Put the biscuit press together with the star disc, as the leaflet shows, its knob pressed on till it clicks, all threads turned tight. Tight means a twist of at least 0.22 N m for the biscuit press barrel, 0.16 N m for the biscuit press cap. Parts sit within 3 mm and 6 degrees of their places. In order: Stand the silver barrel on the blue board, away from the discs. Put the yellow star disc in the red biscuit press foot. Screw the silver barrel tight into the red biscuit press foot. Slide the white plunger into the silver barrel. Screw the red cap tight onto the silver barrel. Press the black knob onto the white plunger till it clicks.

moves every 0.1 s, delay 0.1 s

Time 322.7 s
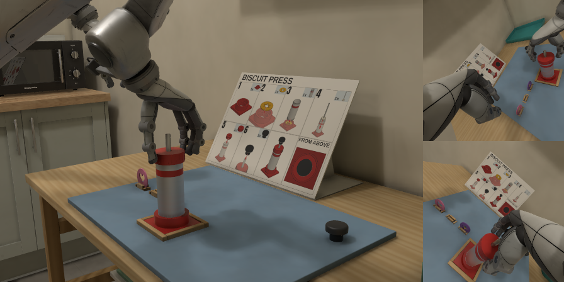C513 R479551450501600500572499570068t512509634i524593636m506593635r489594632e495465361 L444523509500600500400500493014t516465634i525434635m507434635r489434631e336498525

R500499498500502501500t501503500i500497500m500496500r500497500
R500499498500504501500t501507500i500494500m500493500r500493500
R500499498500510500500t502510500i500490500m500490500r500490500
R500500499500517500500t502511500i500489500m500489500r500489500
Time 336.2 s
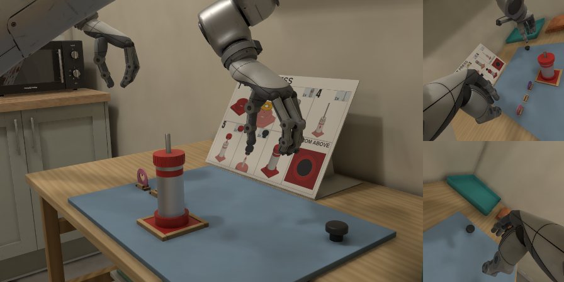C513 R528546437499600500568501427071t511507634i524595636m507595636r489595632e491468376 L445523509500600500400500493014t516465634i525434635m507434635r489434631e336498525

R548535485500499499500
R543538486
R535542489
R526542491
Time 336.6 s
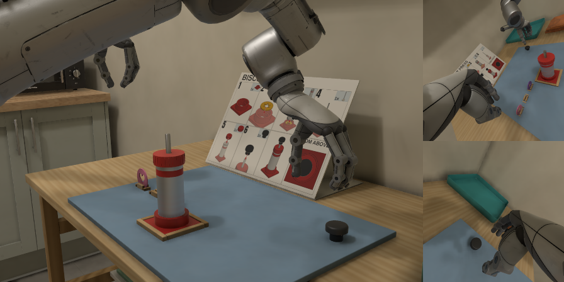C513 R548561432499600499569500428071t511507634i524595636m507595636r489595632e498480375 L445523509500600500400500493014t516465634i525434635m507434635r489434631e336497525

R514536494
R506526496
R501513498
hold
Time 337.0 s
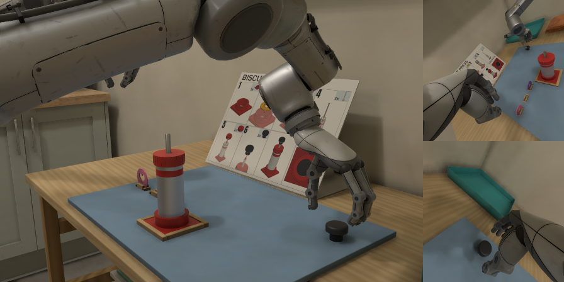C513 R553575431499600499569500428071t511507634i524595636m507595636r489595632e502490376 L445523509500600500400500493014t516465634i525434635m507434635r489434631e335497525

hold
hold
R501505499t500502500m500498500r500499500
R501510499t501506500i500497500m500494500r500495500
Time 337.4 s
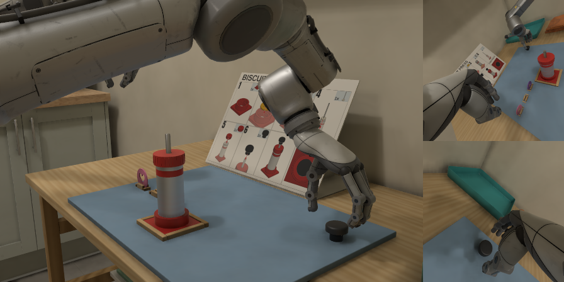C513 R553575431500600500569500428071t511507634i524595636m507595636r489595632e502490376 L444523509500600500400500493014t516465634i525434635m507434635r489434631e335497525

R500513499t501509500i500493500m500491500r500492500
R500512499t502510500i500490500m500489500r500490500
R499509499t502511500i500490500m500489500r500489500
R499505499t502510500i500490500m500489500r500489500
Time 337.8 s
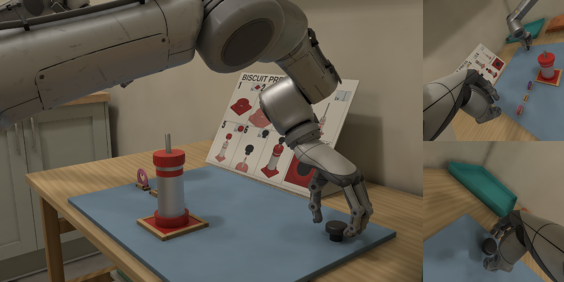C513 R554581431500600500569500428052t513517634i524586636m507584636r489586632e502493377 L445523509500600500400500493014t516465634i525434635m507434635r489434631e336497525

Rt501509500i500490500m500489500r500489500
R500500498t501509500i500489499m500489499r500489500
Rt501509500i500489499m500497499r500494500
Rt500497500i500497500m500500499r500494499
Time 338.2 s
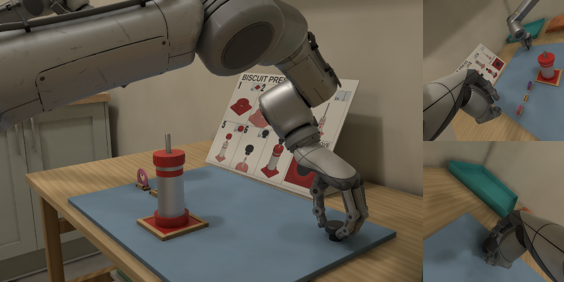C513 R554581431500600500569500428033t514525635i525574636m507573636r489572632e503494378 L444523509500600500400500493014t516465634i525434635m507434635r489434631e335497525

R499500499t501518495i499491498m500494498
Rt504534487i498482494m499488496
Rt504536487
Rt504535487i498480493m499487496
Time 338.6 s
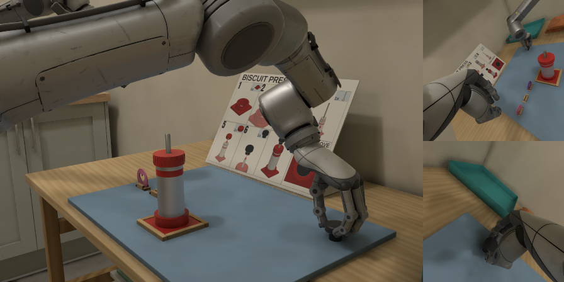C513 R554582431500600500569500428030t515527634i525574636m506573635r489568631e503494378 L444523509500600500400500493014t516465634i525434635m507434635r489434631e336497525

R499494499500499500500t503532489m500488496
R496484499t503531489
R488473501500498500500t503531488
R476465505500497500500t503532488
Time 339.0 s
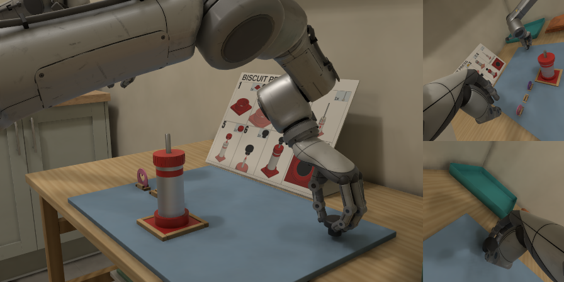C513 R552578431500600500570500428030t515528634i525574636m506573636r489568631e502492377 L445523509500600500400500493014t516465634i525434635m507434635r489434631e336497525

R467463507500496500500t503532488
R462465508500495500500t503536486i498478492m500486495
R459467509500495500500t504540483i497475491m500485494
R458468509500495500500t505544479i497473489m500483493
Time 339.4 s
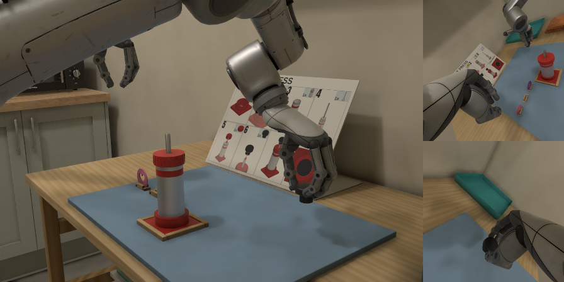C513 R538563435501600500575499433029t515528634i526574636m507573636r489568631e498480375 L444523509500600500400500493014t516465634i525434635m507434635r489434631e335497525

R458469510500495501500t505544480
R457471510500494501500t505543480
R456472510500494501500t505543480
R455472510499494501500t505543480
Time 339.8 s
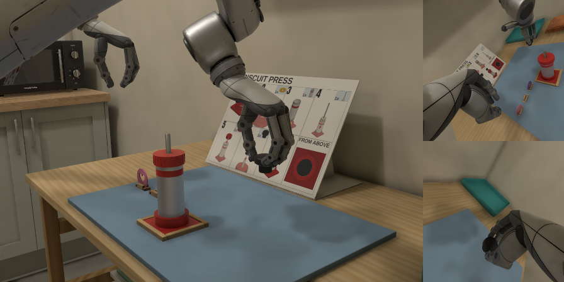C513 R520550439501600500580499440029t515528634i527573635m507573636r489568631e492469374 L444523509500600500400500493014t516465634i525434635m507434635r489434631e336497525

R455473510499494501500t505543480e481480508
R455474510500494500500t505543480
R454475510500494500500t505543480
R454477510500494501500t505543480
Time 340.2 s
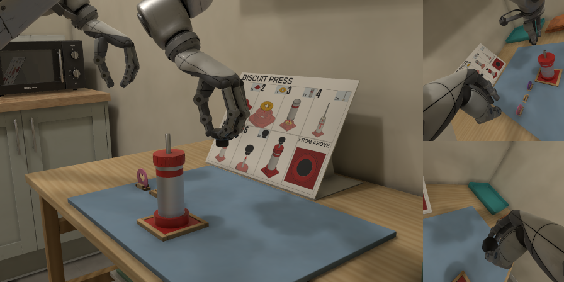C513 R501539444501600500585499447029t515528634i527574635m507574636r489568631e484460376 L444523509500600500400500493014t516465634i525434635m507434635r489434631e336497525

R455480510500495501500t505543480
R457484510500495501500t505543480i495473489
R466493507500495501500t505543480
R480503504t505543480
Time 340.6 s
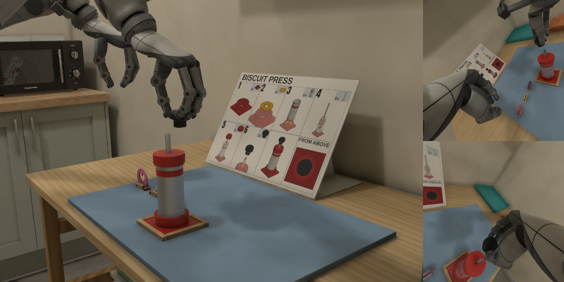C513 R482531449501600500589499454029t515528634i525574635m507574636r489568631e476454380 L444523509500600500400500493014t516465634i525434635m507434635r489434631e336497525

R491507501t505543480
R497505499t504537485i499476492m499485495
R499502498t503531489i499480494m499487496
Rt503531489
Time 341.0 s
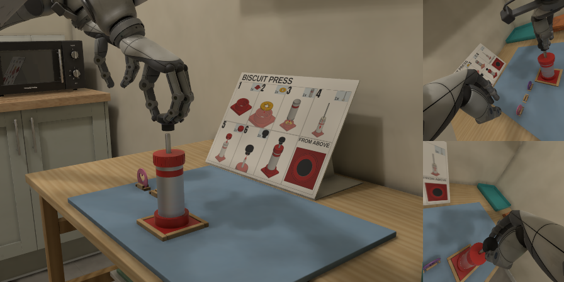C513 R479534450500600500590500456029t515528634i524574635m506573636r489568631e475454383 L445523509500600500400500493014t516465634i525434635m507434635r489434631e336497525

Rt503531489m500487495
Rt503531489i498479493
Rt503531489
Rt503531488
Rt503531489
R500501499t503531489
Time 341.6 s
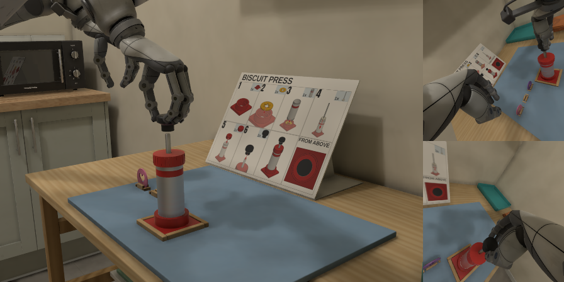C513 R479534450500600500590500456030t515528634i525574635m506573636r489568631e475454383 L444523509500600500400500493014t516465634i525434635m507434635r489434631e336497525

R500502499t503531489
R500503499t502531489
R499503498t502531489
R499505498t502531489e498502503
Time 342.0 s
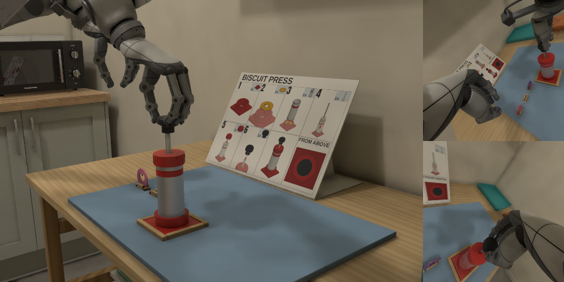C513 R479535450500600500590500456030t515528634i525574635m506573636r489568631e475455383 L444523509500600500400500493014t516465634i525434635m507434635r489434631e336497525

R499507498t502531489
R499508499500499500500t502531489
R500508499t502531489
R500508498t502531489
